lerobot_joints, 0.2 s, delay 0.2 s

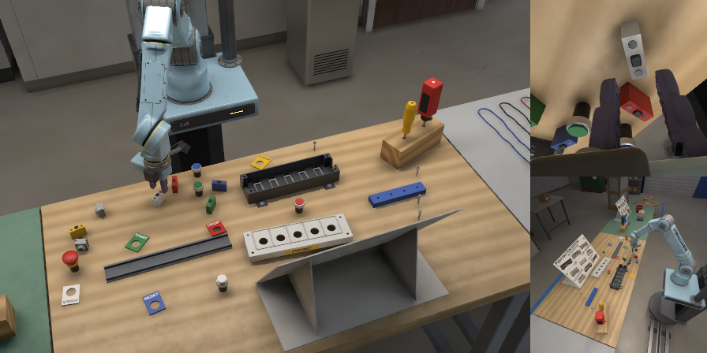R joints 15 38 -8 99 -6 50 8, 554 -183 60, 0 0 -100, -74 -67 0, 28. Torso joints 507. Base. Camera 1671 -258 1170, -67 22 -70, 33 94 -2
{"j1.pos": 15.2, "j2.pos": 38.3, "j3.pos": -7.5, "j4.pos": 99.4, "j5.pos": -6.1, "j6.pos": 49.9, "j7.pos": 8.3, "grip.pos": 38, "t1.pos": 507.5, "forward.pos": 0.0, "left.pos": 0.0, "turn_left.pos": 0.0}

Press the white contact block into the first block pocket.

{"j1.pos": 16.7, "j2.pos": 41.3, "j3.pos": -6.9, "j4.pos": 99.1, "j5.pos": -5.5, "j6.pos": 47.1, "j7.pos": 6.6, "grip.pos": 38, "t1.pos": 507.5, "forward.pos": 0.0, "left.pos": 0.0, "turn_left.pos": 0.0}
